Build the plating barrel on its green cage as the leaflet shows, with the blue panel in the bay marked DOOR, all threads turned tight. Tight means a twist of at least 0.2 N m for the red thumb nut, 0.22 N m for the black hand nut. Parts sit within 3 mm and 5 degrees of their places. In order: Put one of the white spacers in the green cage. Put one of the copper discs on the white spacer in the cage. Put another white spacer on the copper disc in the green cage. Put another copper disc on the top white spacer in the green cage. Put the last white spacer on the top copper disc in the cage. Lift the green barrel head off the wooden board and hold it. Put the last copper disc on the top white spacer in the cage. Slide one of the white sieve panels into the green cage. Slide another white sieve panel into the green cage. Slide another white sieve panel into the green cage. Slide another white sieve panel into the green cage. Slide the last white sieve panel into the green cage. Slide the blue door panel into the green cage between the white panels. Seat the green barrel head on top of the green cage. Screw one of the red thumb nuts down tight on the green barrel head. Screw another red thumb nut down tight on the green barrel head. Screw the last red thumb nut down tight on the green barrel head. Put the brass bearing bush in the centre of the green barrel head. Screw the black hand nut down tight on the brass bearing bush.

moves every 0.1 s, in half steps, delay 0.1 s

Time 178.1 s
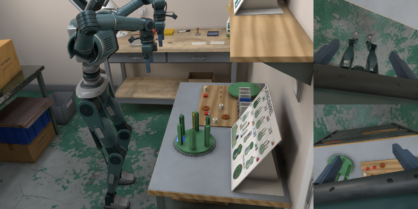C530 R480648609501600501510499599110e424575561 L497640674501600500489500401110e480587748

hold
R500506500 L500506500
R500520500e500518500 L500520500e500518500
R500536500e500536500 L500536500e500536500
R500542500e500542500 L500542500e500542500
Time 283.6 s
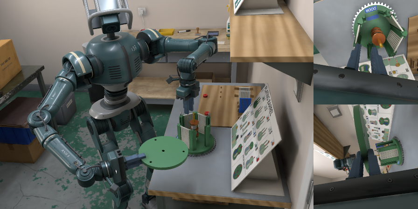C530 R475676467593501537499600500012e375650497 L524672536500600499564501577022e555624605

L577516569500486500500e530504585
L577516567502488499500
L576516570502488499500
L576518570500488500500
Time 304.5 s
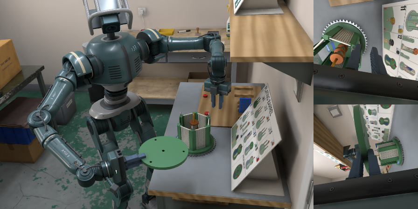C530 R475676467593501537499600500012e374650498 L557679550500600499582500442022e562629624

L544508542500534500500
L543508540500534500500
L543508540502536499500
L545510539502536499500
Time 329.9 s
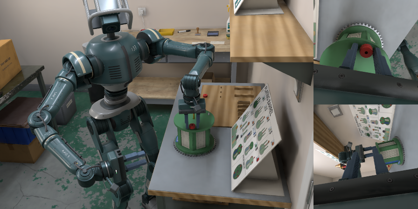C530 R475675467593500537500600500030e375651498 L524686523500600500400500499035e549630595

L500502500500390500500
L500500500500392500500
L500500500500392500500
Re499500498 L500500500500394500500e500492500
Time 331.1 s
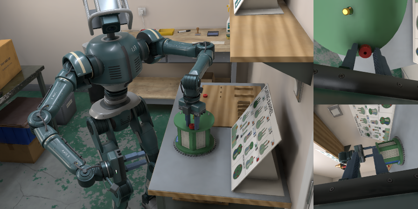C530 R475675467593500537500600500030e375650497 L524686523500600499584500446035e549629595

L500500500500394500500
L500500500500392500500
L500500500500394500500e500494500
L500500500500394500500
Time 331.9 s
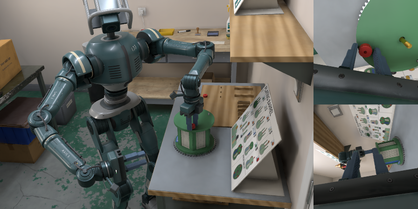C530 R475675467593500537500600500030e375650497 L524686523500600499548501588035e549628595

L500500500500392500500e499494498
Re496506502 L500500500500392500500
L500500500501392502500e497490499
Re496504502 L500500500501392502500
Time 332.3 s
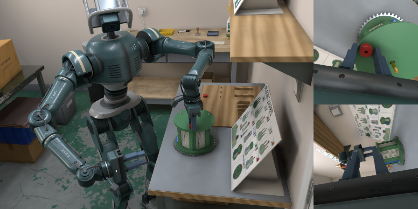C530 R475675467593500537500600500030e375650498 L524686523500600499479501598035e549628595

L500496500500400500500e499492498
L499500503500438500500
L501504502502478499500
hold
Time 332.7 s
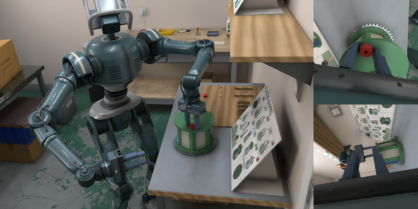C530 R475675467593500537500600500030e374651498 L524686524500600499422501563035e549626595

L500500500500500500465
hold
L500500500
hold
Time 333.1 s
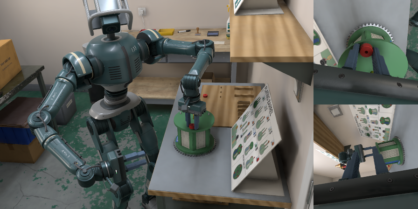C530 R475675467593500537500600500030e374651498 L524686524500600499421500562025e549626595

L501500497500508500500
L501500497500546500500
L501500497500586500500
L499500498500604500500
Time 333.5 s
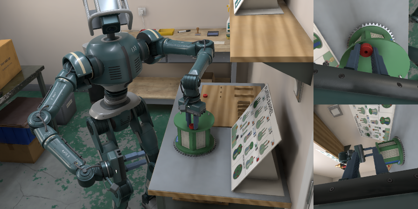C530 R475675467593500537500600500030e374651498 L524686524500600500431500573025e549627595

L500500500500610500500
L500500500500608500500
L500500500500608500500
L498500501500608500500
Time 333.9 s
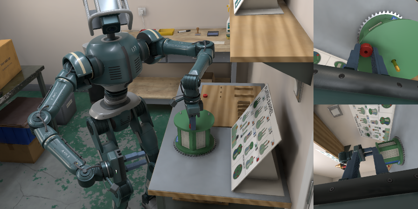C530 R475675467593500537500600500030e374651498 L524686523500600499505501600024e549628595

L498500501500608500500
L499500503500608500500
L499500503500600500500
L500500504500562500500
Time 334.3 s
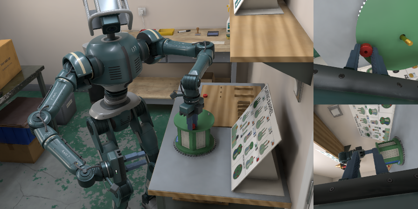C530 R475675467593500537500600500030e374651498 L524686523500600499576500564024e549629595

L502500504500522500500
hold
hold
L502500504500546500500
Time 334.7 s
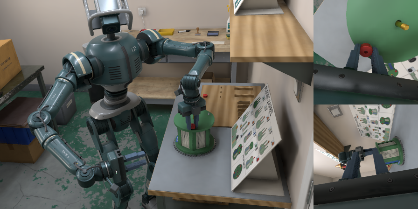C530 R475675467593500537500600500030e374651498 L524686523500600499591500541024e549629595

L502500504500590500500
L502500504500604500500
L502500504500608500500
L502500504502608499500
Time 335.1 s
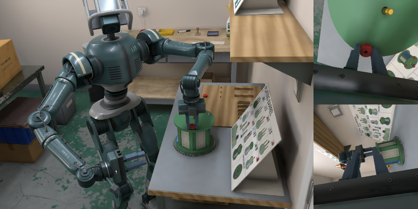C530 R475675467593500537500600500030e374651498 L524686523500600499599500488024e549629595

L504500505502608499500
L504500505500610500500e503496501
L506500504500606500500
L505500502502608499500
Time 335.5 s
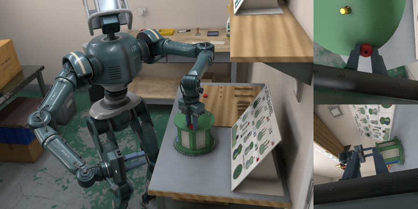C530 R475675467593500537500600501030e375651498 L524687523500600499558499419024e549630595

L505500502502606499500
L505500502500606500500
L507500501499608498500
L506500499499608498500
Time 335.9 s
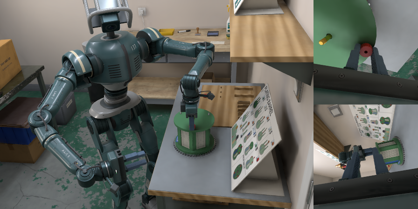C530 R475675467593500537500600500030e375650498 L523687523499600499480499402024e549630595

L506500499500608500500
L506500499499608498500
L506500498499608498500
L504500498500608500500
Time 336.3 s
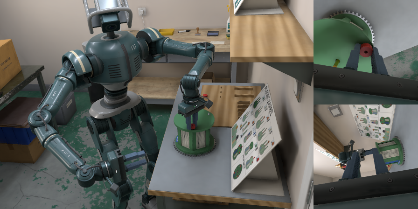C530 R475675467593500537500600500030e375650498 L524687524500600500415500448024e549630595

L504500498498600501510
L503500497498562501500
L502500499500522500500
hold
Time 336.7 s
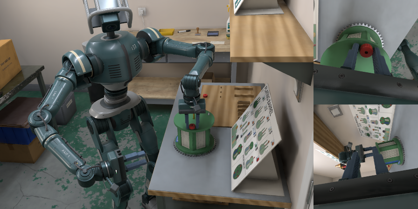C530 R475675467593500537500600500030e375650498 L524687523500600499401500512035e549630595

L500500500500492500500
L500500500500454500500
L500500500500414500500
L500500500500394500500
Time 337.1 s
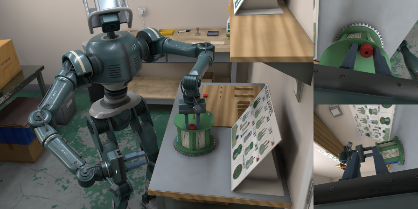C530 R475675467593500537500600500030e375650498 L524687524500600499400500500034e549630595

L500500500500392500500
L500500500500392500500
Re499500498 L500500500500390500500e500492500
L500500500500392500500
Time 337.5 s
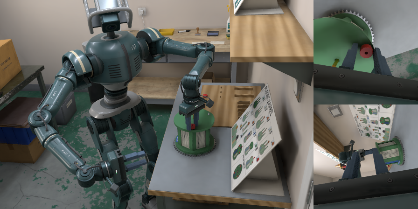C530 R475675467593500537500600500030e375650498 L524687524500600499431499427034e549631595

L500498500500394500500
L500498500500394500500
L500500500500392500500
L500502500500390500500
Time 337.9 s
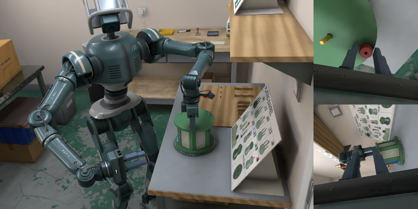C530 R475675467593500537500600500030e375650497 L524686524500600499506499400034e549629595

L500502500500392500500
L500500500500392500500
L500500500500392500500
Re499500498 L500500500500392500500e500492500
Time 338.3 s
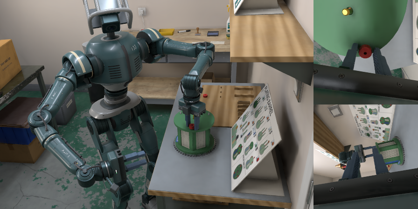C530 R475675467593500537500600500030e375650497 L524687524500600499577500437034e549630595

L500500500500394500500
L500498500500392500500
L500500500500394500500
L500500500500392500500
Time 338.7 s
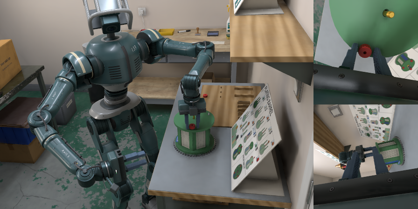C530 R475675467593500537500600500030e375650497 L524687524500600499599500514034e549629595

L500500500500390500500
L500500500500392500500
L500500500500394500500
L500500500500394500500
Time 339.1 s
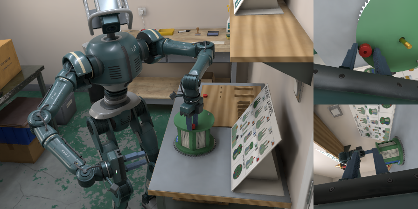C530 R475675467593500537500600500030e375650497 L524687524500600499548501587034e549628595

L500500500500392500500
L500500500500394500500
L500500500500392500500e499494498
Re497506503 L500500500500392500500
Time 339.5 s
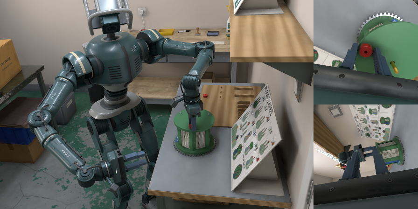C530 R475675467593500537500600500030e375650497 L524687523500600499479501598034e549628595

L500502500501400502500e499496498
Re496504502 L500500500501438502500
L500498500500478500500e500496500
hold
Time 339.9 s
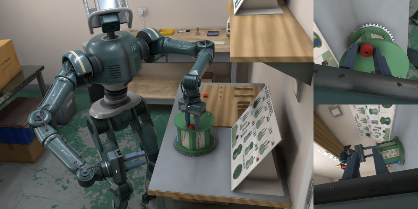C530 R475675467593500537500600500030e375650498 L524686523500600499422500563034e549628595

L500500500500500500466
hold
hold
hold
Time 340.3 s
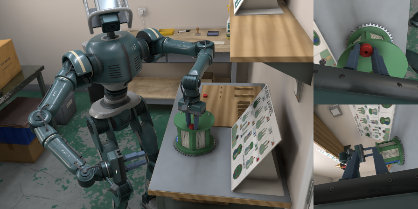C530 R475675467593500537500600500030e375650498 L524687524500600499421500561025e549627595

L501500497500508500500
L501500497500546500500
L502500499500588500500
L500500500500604500500
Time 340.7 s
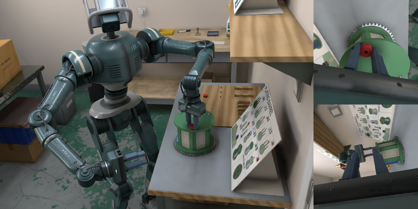C530 R475675467593500537500600500030e375650498 L524687524500600500431500573025e549628595

L500500500500608500500
L500500500500608500500
L500500500500610500500
L500500500498606501500
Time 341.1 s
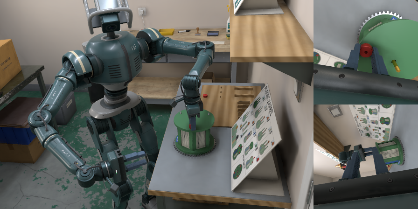C530 R475675467593500537500600500030e375650498 L524687523500600500516500599025e549628594

L501500502498606501500
L501500502500608500500
L501500502500608500500
L501500502500608500500
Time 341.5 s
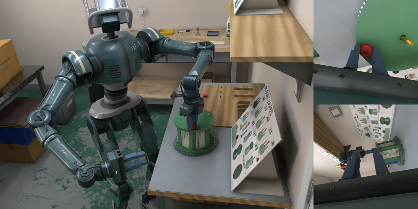C530 R475675467593500537500600500030e375650498 L524687523500600499576500565025e549629595

L502500504500610500500
L502500504500610500500
L502498504500608500500
L503500503500608500500
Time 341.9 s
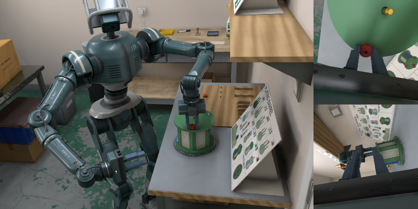C530 R475675467593500537500600501030e375650498 L524687523500600499599500487025e549629595

L503500503500606500500
L503500503500606500500
L503500503500600500500
L505500502500562500500
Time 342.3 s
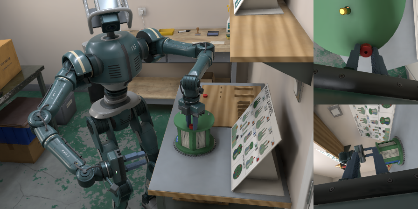C530 R475675467593500537500600500030e375650498 L524687523500600499558500419025e549630595

hold
hold
hold
L505500502499544498500
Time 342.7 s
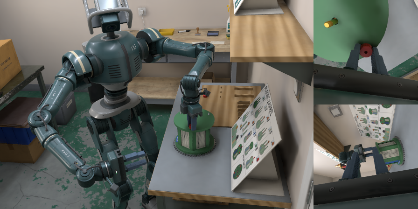C530 R475675467593500537500600500030e375650498 L524687523499600499533499406025e549630595

L505500502499590498500
L505500502499608498500
L504500500499608498500
L504500500500606500500
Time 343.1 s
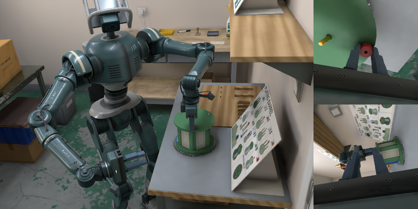C530 R475675467593500537500600500030e375650498 L524687523500600499479499402025e549630595

L506500499500606500500
L504500500499608498500
L504500498499608498500
L504500498500606500500
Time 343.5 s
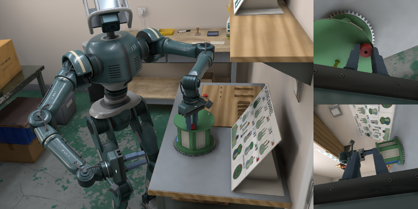C530 R475675467593500537500600500030e375650498 L524687524500600499409500458025e549630595

L504500498500598500510
L504498498500562500500
L502500499500522500500
hold
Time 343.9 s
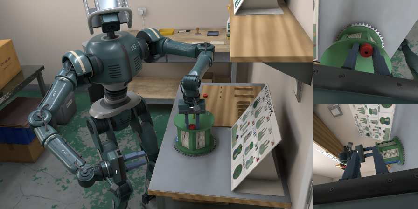C530 R475675467593500537500600500030e375650498 L524687524500600500401500512035e549631595

L500500500500492500500
L500500500500454500500
L499500498500414500500
L500500500500396500500
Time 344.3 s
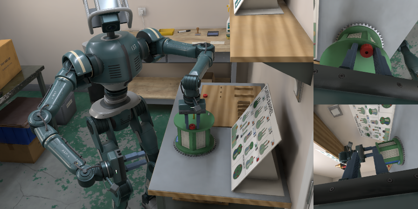C530 R475675467593500537500600500030e375650498 L524687524500600500400500500035e549631595

L500500500500392500500
L500500500500392500500
L500500500500392500500e502490499
L500500500500394500500
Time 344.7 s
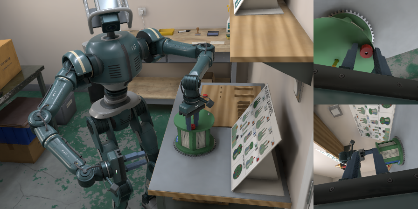C530 R475675467593500537500600500030e375650498 L524687524500600500432500427035e549631595

L500498500500392500500
L500500500500392500500
L500500500500394500500
L500500500500392500500
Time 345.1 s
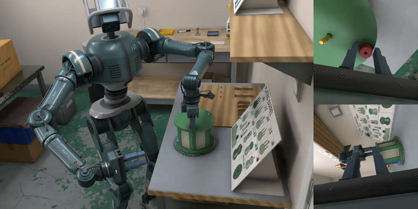C530 R475675467593500537500600500030e375650498 L524687523500600499506499400035e549630595

L500500500500392500500
L500500500500392500500
L500500500500394500500
L500500500500394500500
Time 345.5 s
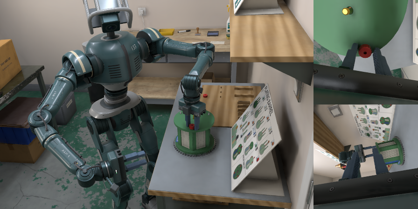C530 R475675467593500537500600500030e375650498 L524687523500600499584500446035e549630595

L500500500500394500500
L500500500500392500500
L500500500500392500500
L500500500500392500500
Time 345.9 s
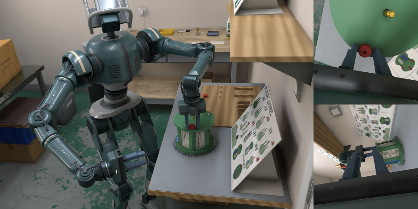C530 R475675467593500537500600500030e375650498 L524687523500600499599500514035e549630595

L500500500500394500500
L500500500500394500500
L500500500500392500500
L500500500500392500500
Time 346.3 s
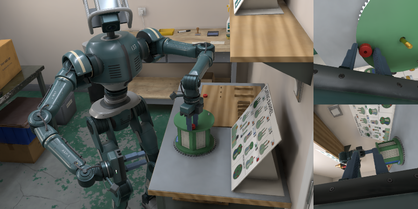C530 R475675467593500537500600500030e375650498 L524687523500600499548501588035e549630595

L500500500500394500500e502494499
L500500500500392500500
L500500500501392502500
L498500501501392502500
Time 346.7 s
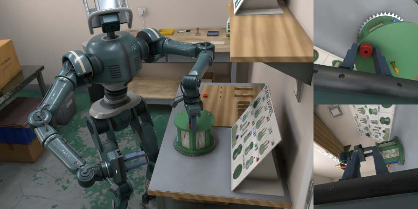C530 R475675467593500537500600500030e375650498 L524687523500600499479501598035e549630595

L501500502500400500500
L500500500500438500500
hold
hold
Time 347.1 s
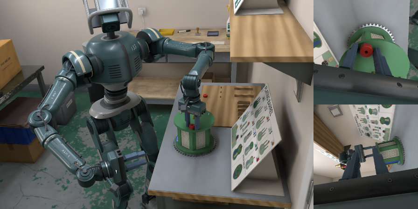C530 R475675467593500537500600500030e375650498 L524687523500600499422501563035e549630595

L500500500500500500465
hold
hold
hold
